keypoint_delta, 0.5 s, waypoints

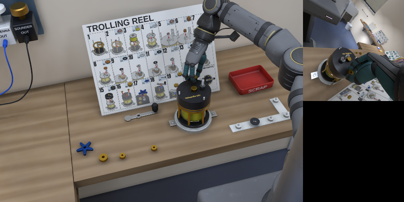R 93 694 797, 0 100 0, -69 0 -72, 11, tips 14 27 104, 20 51 105, 5 51 105. Base. Camera 1658, -4 70 71, 100 6 0

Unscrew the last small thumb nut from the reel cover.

R501499501513500463486500536t500497500i500504500m500503500 B500500500
